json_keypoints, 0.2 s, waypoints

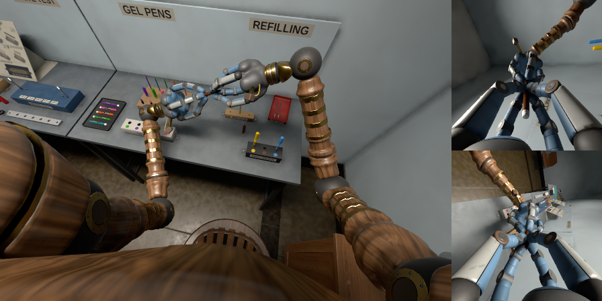R 563 150 321, -5 88 -47, 85 29 44, 6, tips 0 -13 178, 13 0 179, 0 12 179, -12 0 179. L 560 204 293, 8 -87 48, -53 -45 -72, 7, tips 0 13 178, 14 0 178, 0 -13 179, -13 0 178. Camera 100 15 771, 47 10 -87, 22 -98 0
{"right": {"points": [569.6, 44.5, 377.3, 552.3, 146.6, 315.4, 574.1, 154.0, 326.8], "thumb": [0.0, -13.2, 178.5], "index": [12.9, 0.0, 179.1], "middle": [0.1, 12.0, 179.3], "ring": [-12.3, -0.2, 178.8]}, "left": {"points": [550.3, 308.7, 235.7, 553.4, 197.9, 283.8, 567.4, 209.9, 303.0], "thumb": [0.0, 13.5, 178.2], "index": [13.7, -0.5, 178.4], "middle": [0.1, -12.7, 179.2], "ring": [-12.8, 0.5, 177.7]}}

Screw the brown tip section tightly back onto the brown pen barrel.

{"right": {"points": [570.1, 43.9, 376.9, 553.9, 148.3, 319.0, 573.1, 151.7, 323.3], "thumb": [0.0, -9.0, 176.1], "index": [5.4, 0.4, 175.1], "middle": [0.0, 4.5, 175.5], "ring": [-5.3, 0.0, 175.3]}, "left": {"points": [550.6, 309.0, 234.4, 558.0, 199.6, 284.2, 563.3, 209.4, 300.9], "thumb": [1.0, 5.0, 173.3], "index": [1.3, 0.3, 171.0], "middle": [2.5, -1.7, 173.2], "ring": [-7.6, 0.9, 174.9]}}
